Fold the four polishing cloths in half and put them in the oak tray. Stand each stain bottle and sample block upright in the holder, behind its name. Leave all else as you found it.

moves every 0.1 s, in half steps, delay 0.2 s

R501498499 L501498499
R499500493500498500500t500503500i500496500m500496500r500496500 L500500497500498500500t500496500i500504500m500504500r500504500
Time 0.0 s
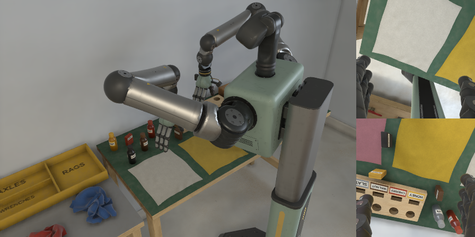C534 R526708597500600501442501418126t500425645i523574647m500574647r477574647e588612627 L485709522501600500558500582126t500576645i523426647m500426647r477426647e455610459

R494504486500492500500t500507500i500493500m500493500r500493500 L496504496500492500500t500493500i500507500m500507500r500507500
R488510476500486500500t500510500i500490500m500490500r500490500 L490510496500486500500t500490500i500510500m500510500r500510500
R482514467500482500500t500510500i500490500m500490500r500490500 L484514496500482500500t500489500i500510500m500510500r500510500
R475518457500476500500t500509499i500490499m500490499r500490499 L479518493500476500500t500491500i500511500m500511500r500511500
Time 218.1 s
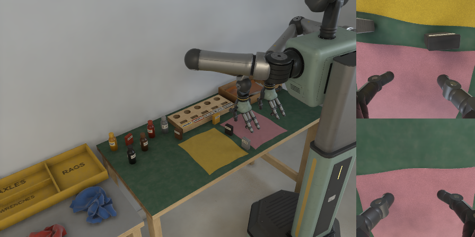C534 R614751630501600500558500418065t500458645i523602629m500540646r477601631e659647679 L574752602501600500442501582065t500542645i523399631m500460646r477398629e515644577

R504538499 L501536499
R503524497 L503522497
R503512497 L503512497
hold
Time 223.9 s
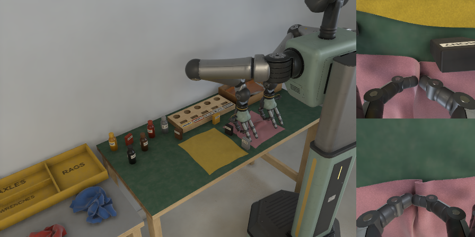C534 R615764630501600500558499418000t500487642i523597634m500505641r477595635e657658677 L574765601501600498442502582000t500513641i523408638m500496638r477406637e515656577

Ri500494505r500494505 Lt500476487i500505503m500527484r500507504
Rt500495503i500506495m500512505r500505496 Lt500477488i500505503m500525486r500507504
Rt500491503m500515505 Lt500482491i500505503m500519491
Rt500489502m500516504 Lt500488495i500504502m500511496r500505502
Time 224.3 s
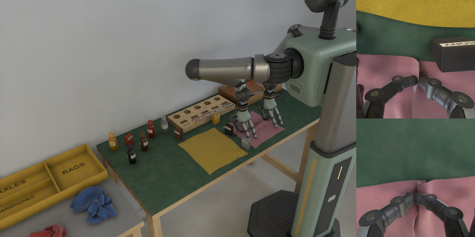C534 R615764629501600500558499418000t500491642i523594636m500502642r477595635e657658677 L574765601501600498442502582000t500512643i523414641m500496640r477415642e515656577

Rt500489502m500514503 Lt500491497m500506499
Rt500490501m500513502 Lt500494498m500502501r500503501
Rt500491501m500510501 Lt500496499i500502501m500499502r500503501
Rt500495501m500507501 Lt500497499i500501500m500497502r500501500
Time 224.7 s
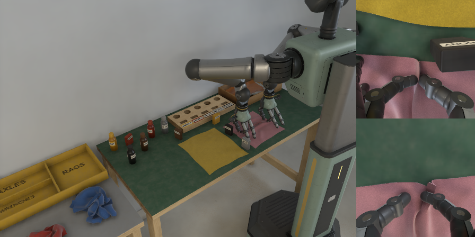C534 R615764629501600500558499419016t500483644i523602629m500516646r477602630e657658677 L574765601501600499442502582000t500513643i523419644m500496641r477421645e515656577

Rt500498501 Lt500498500i500499499m500497502r500497499
Lt500499500i500496497m500497502r500492497
Lt500500501i500492496m500497502r500490495
Rt500495501m500507502 Li500492495r500491495
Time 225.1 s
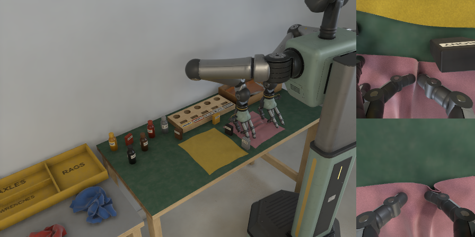C534 R615764629501600500558499418025t500479645i523602629m500521646r477602630e657658677 L574765601501600499442502582002t500511643i523419644m500492644r477421644e515656577

R503496500t500491500m500511501 L501494499t500506501i500492495m500493501r500492495
R503492500t500486500m500516501 L501490499t500517502i500489492m500483502r500489492
R503486500t500482499m500518499 L503484500t500524501i500489492m500476501r500488491
R501480499t500488499m500509499 L504480499t500521500i500491493m500480500r500489492
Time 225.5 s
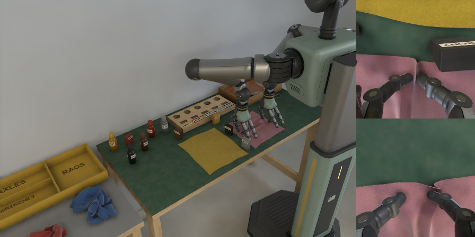C534 R615763630501600500558499419035t500474645i523602629m500527647r477602630e657657677 L574764601501600498442502582009t500514644i523410638m500487646r477410639e515656576

R501478499t500494500m500502500 L503478500i500494495
R503478500t500499500m500497500 L501480499i500496497
R503484500 L501484499m500498500
R501488499 L503488500
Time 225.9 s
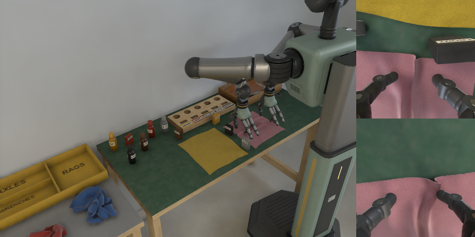C534 R615759629500600500558500419060t500461645i523602629m500538647r477602630e657655678 L574760601501600499442502582052t500535645i523399630m500465646r477398630e515654576

Lt500501500r500498498
hold
hold
hold
